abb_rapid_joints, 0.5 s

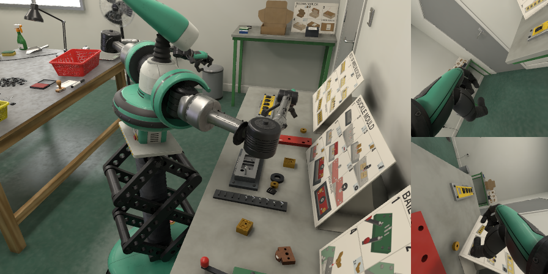R joints 84 67 -80 113 85 -27 -42, 569 -141 114, 62 9 -78, 18 95 25, 23, tips 16 21 106, 17 73 108, 7 44 74, -10 40 66, -21 39 59. L joints 79 117 -80 133 38 -34 51, 442 468 128, 37 24 -90, -92 -4 -39, 14, tips 17 -27 106, 17 -67 108, 6 -44 74, -10 -40 66, -21 -39 60. Torso joints 221. Base. Camera -275 -1135 731, 35 79 -51, 91 -41 -1
T_ROB_R: MoveAbsJ [84.3,66.7,-80.0,113.2,85.2,-27.3,-42.4], vmax, fine, tool0;
T_ROB_R: g_MoveTo 22.7;
T_ROB_R: Set_thumb [16.2,20.6,106.3];
T_ROB_R: Set_index [16.6,72.9,107.9];
T_ROB_R: Set_middle [6.7,43.6,74.1];
T_ROB_R: Set_ring [-10.0,40.0,65.7];
T_ROB_R: Set_little [-21.2,39.4,59.1];
T_ROB_L: MoveAbsJ [79.4,117.1,-79.7,132.9,37.8,-33.7,51.2], vmax, fine, tool0;
T_ROB_L: g_MoveTo 13.6;
T_ROB_L: Set_thumb [17.1,-26.7,106.2];
T_ROB_L: Set_index [17.4,-66.7,108.1];
T_ROB_L: Set_middle [6.4,-43.8,74.1];
T_ROB_L: Set_ring [-9.9,-40.2,66.0];
T_ROB_L: Set_little [-21.1,-38.8,59.6];
Set_torso [221.2];
Set_base [0.0,0.0,0.0];

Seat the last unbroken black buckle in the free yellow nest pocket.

T_ROB_R: MoveAbsJ [82.9,86.8,-75.1,119.8,105.4,-42.8,-75.7], vmax, fine, tool0;
T_ROB_R: g_MoveTo 23.0;
T_ROB_R: Set_thumb [16.2,20.2,107.1];
T_ROB_R: Set_index [16.5,73.0,108.0];
T_ROB_R: Set_middle [6.7,43.7,74.2];
T_ROB_R: Set_little [-21.8,39.5,58.4];
T_ROB_L: MoveAbsJ [79.4,117.1,-79.7,132.9,37.8,-33.8,51.2], vmax, fine, tool0;
T_ROB_L: g_MoveTo 13.9;
T_ROB_L: Set_index [17.4,-67.4,108.2];
T_ROB_L: Set_middle [6.3,-43.9,73.6];
T_ROB_L: Set_little [-20.8,-38.7,59.6];
